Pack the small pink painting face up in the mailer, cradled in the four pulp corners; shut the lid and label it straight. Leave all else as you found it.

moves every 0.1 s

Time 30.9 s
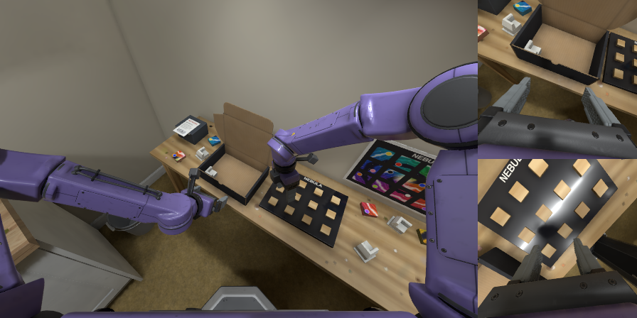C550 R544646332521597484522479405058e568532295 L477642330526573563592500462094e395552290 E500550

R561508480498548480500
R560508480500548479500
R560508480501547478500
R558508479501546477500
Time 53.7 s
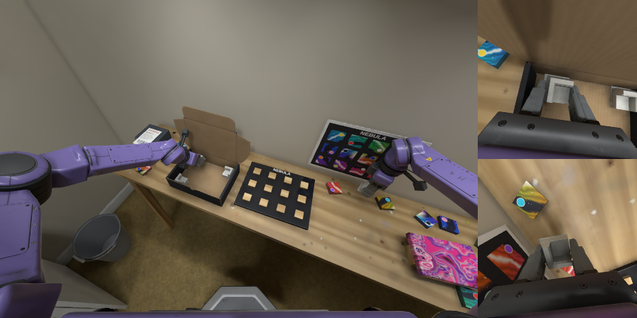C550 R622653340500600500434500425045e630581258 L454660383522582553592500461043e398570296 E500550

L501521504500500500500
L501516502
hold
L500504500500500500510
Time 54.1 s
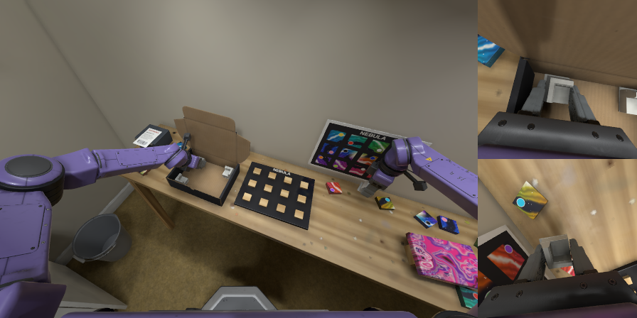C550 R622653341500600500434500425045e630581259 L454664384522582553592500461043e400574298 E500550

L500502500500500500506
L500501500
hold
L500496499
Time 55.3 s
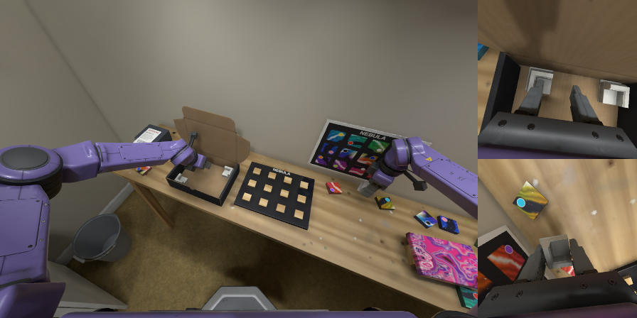C550 R621653341500600500434500425045e630581258 L460661379520587546592500461049e403569299 E500550

L481503513500500500500
L485500511
L492499507
L498499502
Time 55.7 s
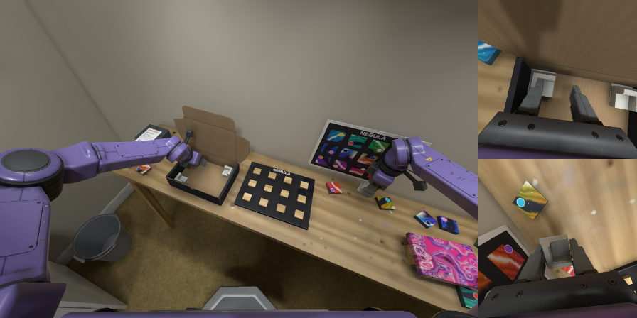C550 R622653341500600500434500425045e630581259 L456661382520587546592500461049e402571299 E500550

L502496495
L504492489
L503489487
L502487487
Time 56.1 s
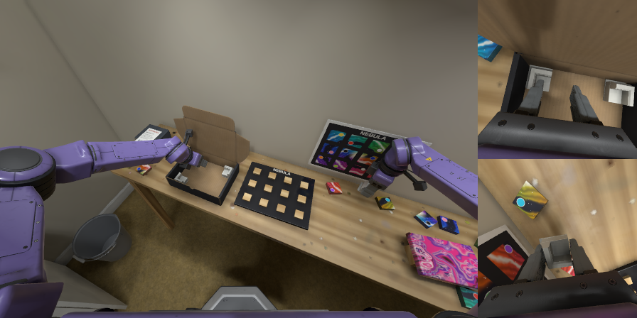C550 R622653341500600500434500425045e630581259 L457659379520587546592500461049e401568298 E500550

L499482485
L498476482
L496473479
L497474480
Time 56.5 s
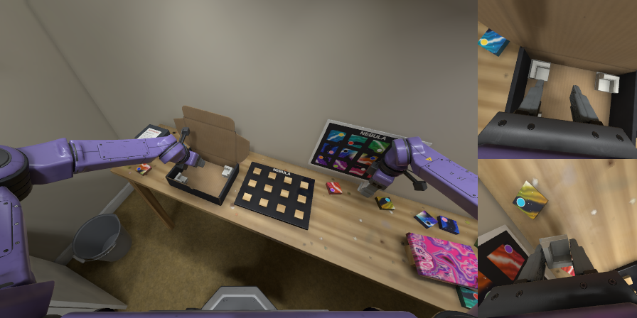C550 R622653341500600500434500425045e630581259 L456650372519586546592500461049e396563294 E500550

L498481484
L499487490
hold
hold
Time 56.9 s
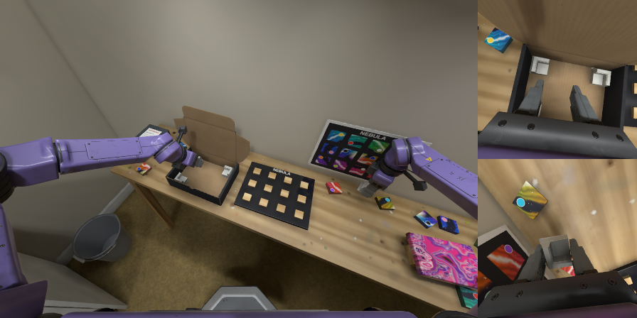C550 R622653341500600500434500425045e630581259 L455646369520587546592500461049e392560290 E500550

L500500499
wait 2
R492497496500495501500 L495499494501498500500
R483494493500488502500 L489499486503494500500
R468487486500478504500 L479497473506488499500
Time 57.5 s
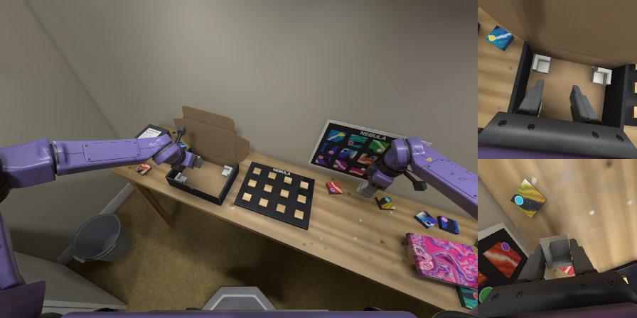C550 R619652339499600500438500421045e630580257 L454646367518586547593500464049e390559288 E500550

R456482480501469505500 L471496462508484499500
R445477474501462506500 L463495453510480498500
R438475472501457507500 L460494449511478498500
R435475472501455508500 L462493451511478498500
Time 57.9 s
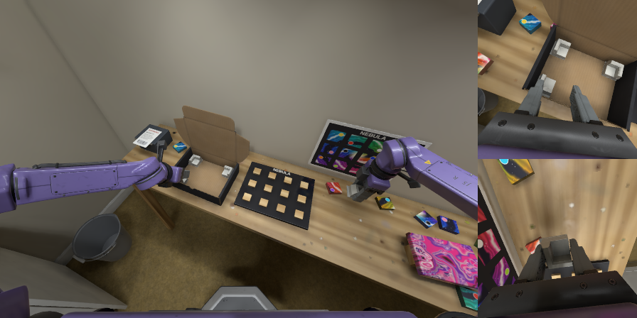C550 R602645332493600500477498403045e632578253 L442644352508580560599501485049e378562275 E500550

R433477474501454508500 L468494457509481498500
R431483480502453508500e495506513 L476496469506486499500
R428488488502452507500 L484499480504491500500
R426495496503453506500 L492500491
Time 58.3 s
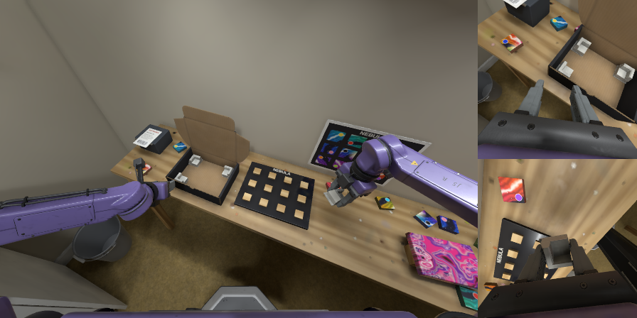C550 R577638324485599496534501406045e631579257 L433642340497574568600500504049e370567261 E500550

R426498502504454505500
R426499504505455504500 L499500500500499500500
R426500503506455503500
R426500503506455503500
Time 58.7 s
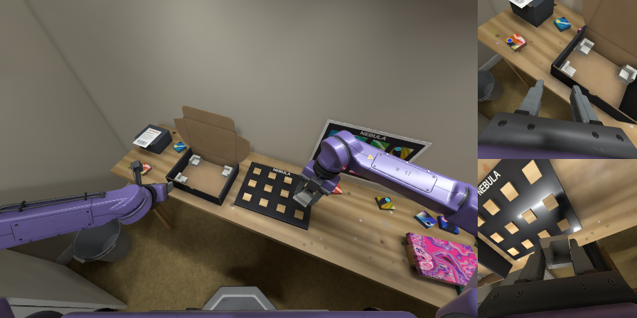C550 R551638325484598491579508439045e623583274 L432642338496573568600500506049e370568259 E500550

R427500503507455503500e458507551
R427499504507455502500e453505549
R427500504506455502500
R427500505506455501500 L500500500
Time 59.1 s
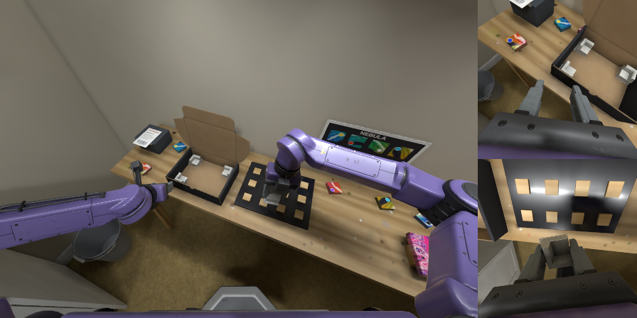C550 R525638326487599490599512492045e606584292 L432642339496573568600500506049e370568259 E500550

R428501506507455500500
R430504512508455500500
R433508520508454499500
R438514531507454498500
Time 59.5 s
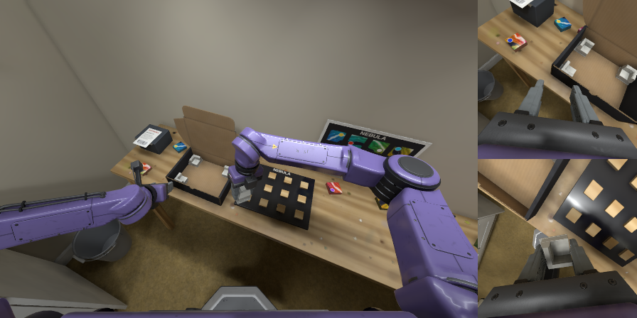C550 R500639329493599492587510548045e583581305 L432642339496573568600500506049e370568260 E500550

R444518539507456498500
R452519542507460498500
R461517539506466498500
R473513530505475498500
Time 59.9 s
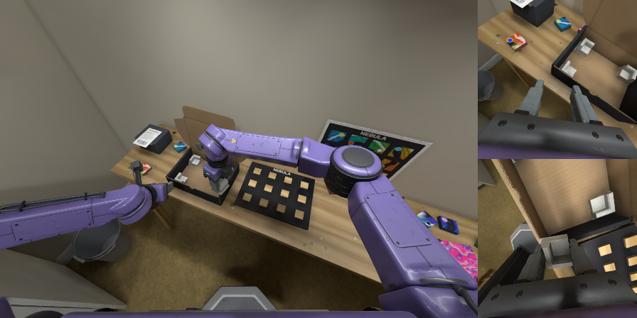C550 R483645341498600496557504582045e557579308 L432642339496573568600500506049e370568259 E500550

R483508520504484499500
R493504511
R498501505
hold
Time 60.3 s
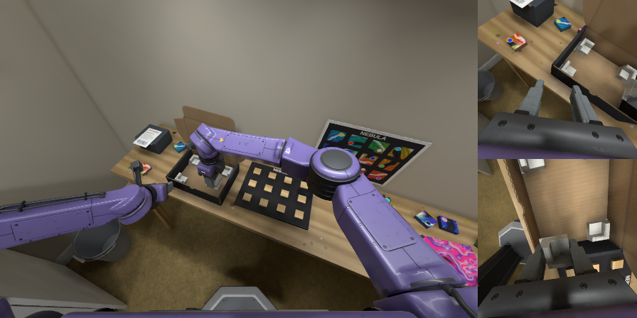C550 R477648348500600500540500592045e549579307 L432642339496573568600500506049e370568259 E500550

R501500500500500500500
hold
R500500500
R500501500
R500509500
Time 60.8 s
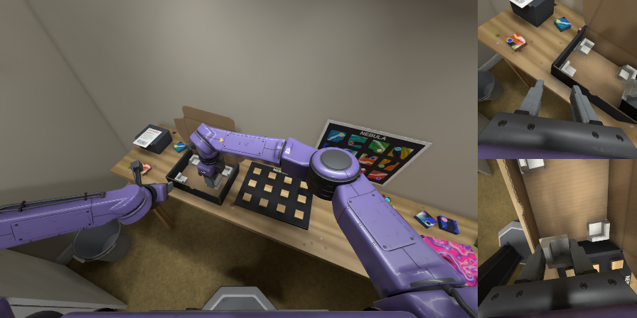C550 R477648348500600500540500592045e549579307 L432642339496573568600500506049e370568259 E500550

R500518500
R501531500500499500500
R502538499
R503537499
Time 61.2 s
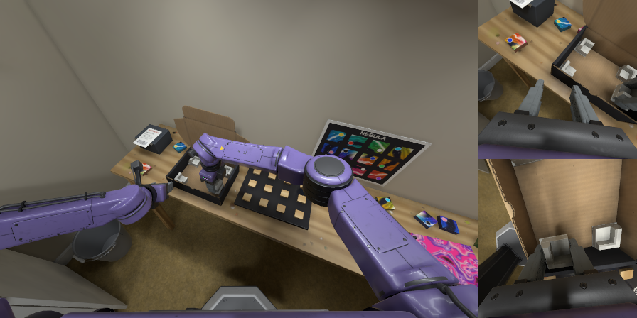C550 R477659348501600500539500592045e548584306 L432642339496573568600500506049e370568259 E500550

R503530499
R502521499
R502515499
R501508499
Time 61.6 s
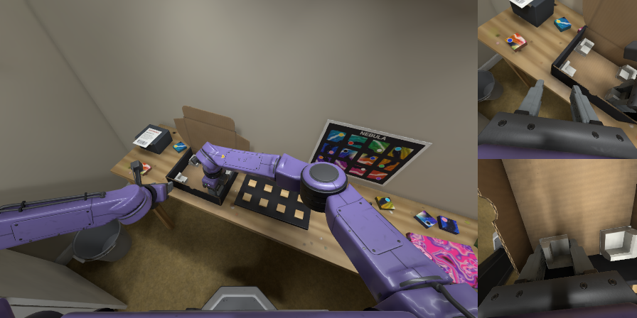C550 R478667347500600500539500592045e547589305 L432642339496573568600500506049e370568259 E500550

R501504500500500500510
R500501500500500500504
R500497500500500500496
R499480500
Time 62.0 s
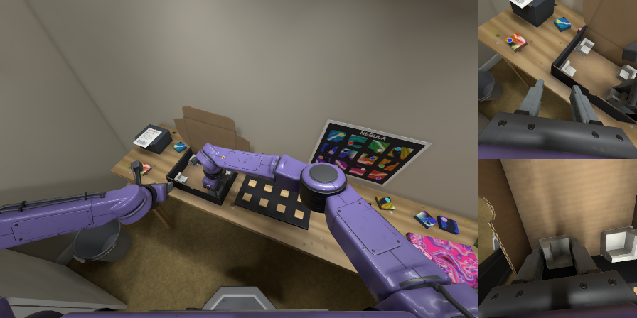C550 R478666347500600500539500592051e547590305 L432642339496573568600500506049e370568259 E500550

R499464503
R502466519
R505483532
R505506530
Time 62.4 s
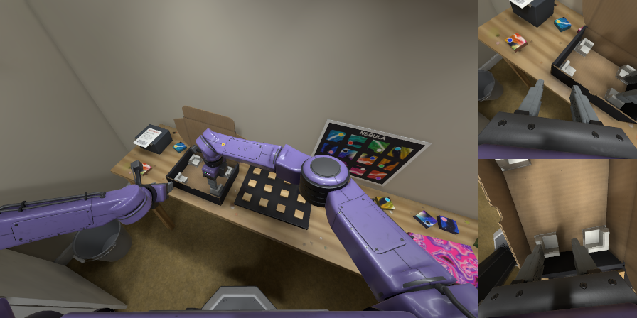C550 R478657353500600500539500592051e546584306 L432642339496573568600500506049e370568260 E500550

R502520515500500500497
R499520494
R497511481
R497503478e515503503
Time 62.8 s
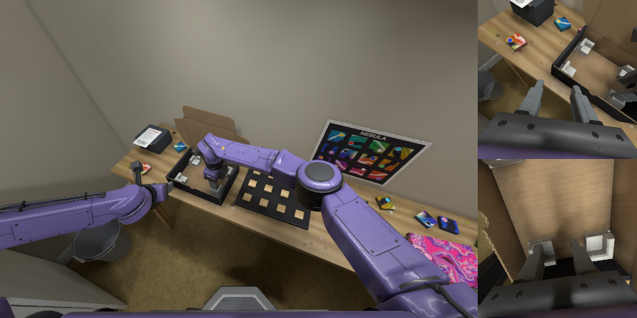C550 R478663353500600500539500592048e544587305 L432642339496573568600500506049e370568259 E500550

R498500481e513504502
R499500489e508503501
R499500496
R498496505
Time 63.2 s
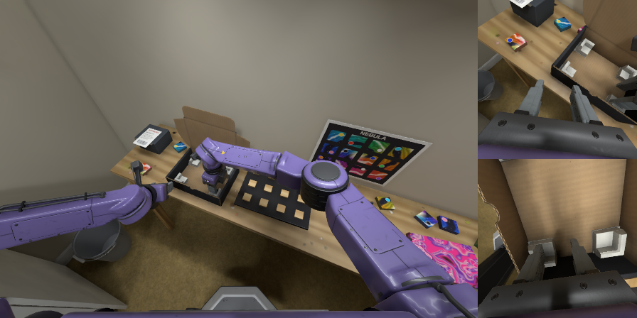C550 R478663349500600500539499592048e547588306 L432642339496573568600500506049e370568259 E500550

R496491511
R496485512
R498481509
R499473507
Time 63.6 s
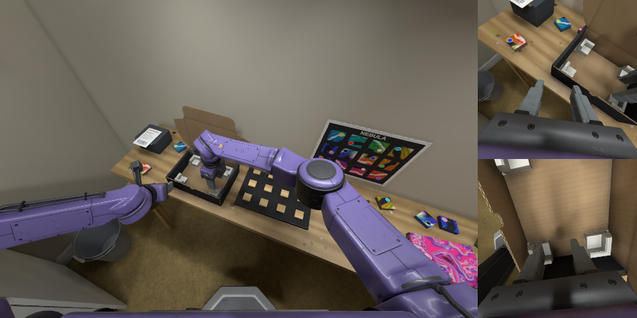C550 R477657353500600500539500592048e544586305 L432642339496573568600500506049e370568259 E500550

R500468507
R500470506
R500478505
hold
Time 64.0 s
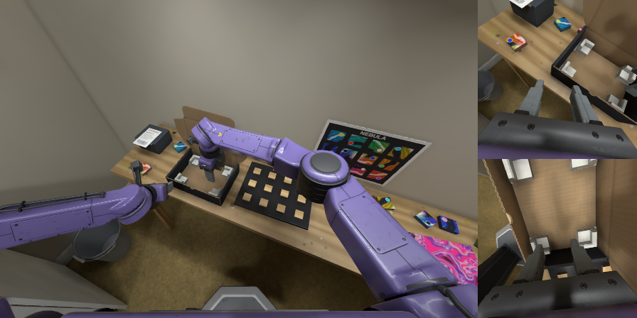C550 R476648355500600500539500592048e544580306 L432642339496573568600500506049e370568259 E500550

R500496501
hold
hold
R506497498502503502500
R513494496505507503500
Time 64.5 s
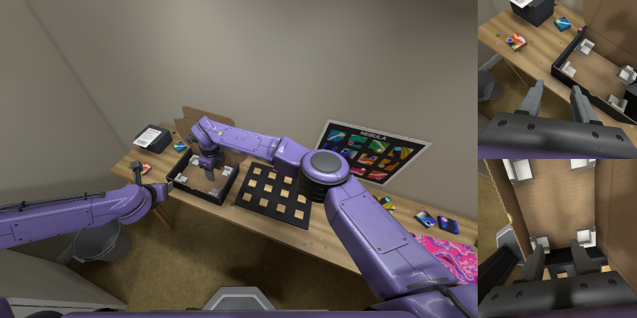C550 R477647355500600501540499592048e545580306 L432642339496573568600500506049e370568259 E500550

R525489493510512506500
R536485489514517509500
R546480485518522512500
R552477481520525514500
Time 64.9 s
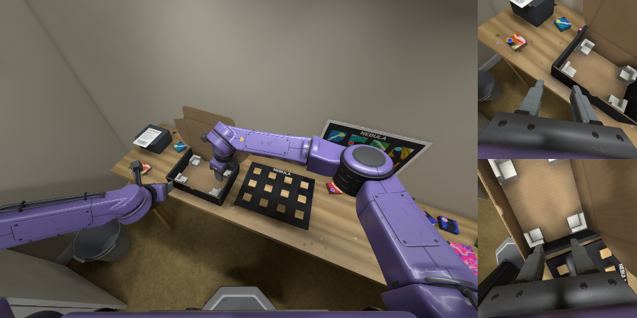C550 R486643352493599514553492584048e569578308 L432642339496573568600500506049e370568259 E500550

R555475480521525516500e588502477
R556474480520525518500e583507468
R556474480519524520500
R555474481518523521500
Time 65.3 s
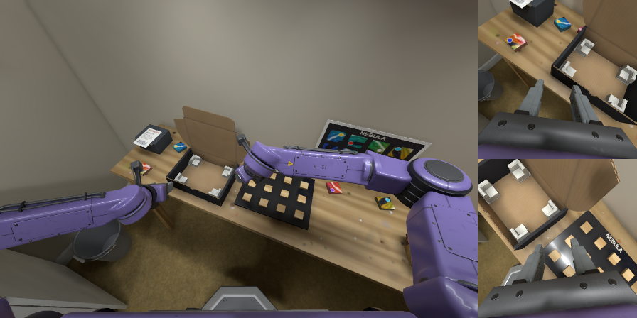C550 R508633345481587546581487557048e599580298 L432642339496573568600500506049e370568259 E500550

R549477482516520519500
R541480485514517516500
R528486490510512512500
R518491494506508507500
